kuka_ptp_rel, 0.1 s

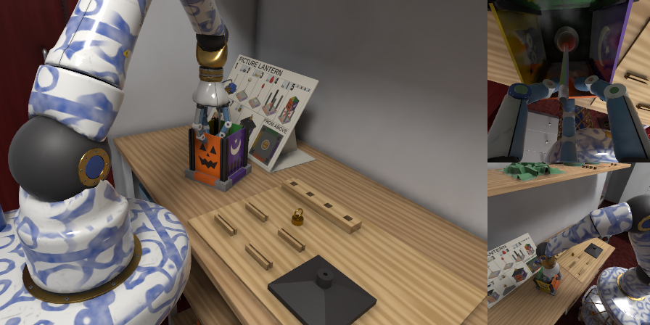R joints -33 32 8 97 -5 54 140, 423 297 138, -5 -3 -100, -13 -99 3, 21, tips 0 -18 146, 16 9 146, -17 10 146. Torso joints 515. Base. Camera 36 -435 496, 50 73 -46, 84 -54 5

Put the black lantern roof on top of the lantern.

PTP_REL {A1 0.03, A2 -0.85, A3 0.03, A4 -0.41, A5 0.18, A6 1.23, A7 -0.12}
GRIP(31.4)
SET_thumb({thumb_x 0.0, thumb_y -6.1, thumb_z 0.0})
SET_index({index_x 5.2, index_y 3.0, index_z -0.7})
SET_middle({middle_x -4.4, middle_y 3.2, middle_z 0.1})
